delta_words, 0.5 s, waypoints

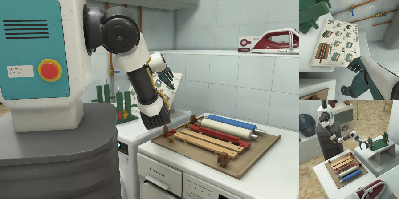R 105 229 1155, 58 77 28, -24 -17 96, 57, tips 15 11 124, 21 82 125, 4 83 125, -12 83 121, -28 85 109. Base. Camera 1306, -1 26 97, 100 2 0

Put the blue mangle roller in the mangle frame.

R right 148 down 54 near 45 tipaway 1 cw 27 tipleft 20 open 1t500500500i500500500m500500500r500500500l500500500 B500500500
